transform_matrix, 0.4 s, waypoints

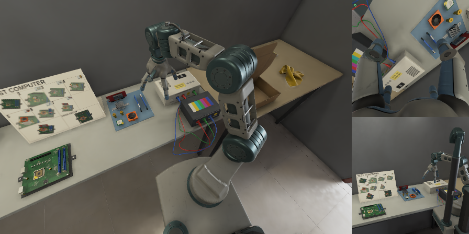R 562 70 240, 20 4 -98, 96 17 21, 160, tips 0 -94 158, 93 0 157, 0 94 158, -93 0 157. Base. Camera 9 143 730, 54 -16 -82, -28 -96 0
matrix: -0.171 0.964 0.203 0.562 0.985 0.167 0.035 0.070 0.000 0.206 -0.979 0.240; gripper: 0.160; thumb: 0.000 -0.094 0.158; index: 0.093 0.000 0.157; middle: 0.000 0.094 0.158; ring: -0.093 0.000 0.157
base: 0.000 0.000 0.000

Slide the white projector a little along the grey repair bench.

done
